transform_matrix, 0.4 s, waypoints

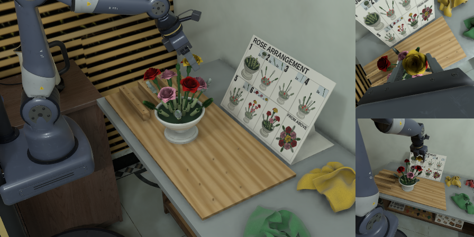R 519 -128 1158, 42 -13 -90, -26 -97 2, 61. Base. Camera -77 -1223 1841, 35 73 -58, 88 -47 -6
matrix: 0.872 -0.256 0.417 0.519 -0.223 -0.967 -0.126 -0.128 0.435 0.017 -0.900 1.158; gripper: 0.061
base: 0.000 0.000 0.000

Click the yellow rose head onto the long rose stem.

matrix: 0.874 -0.256 0.412 0.503 -0.228 -0.967 -0.116 -0.057 0.428 0.008 -0.904 1.172; gripper: 0.051
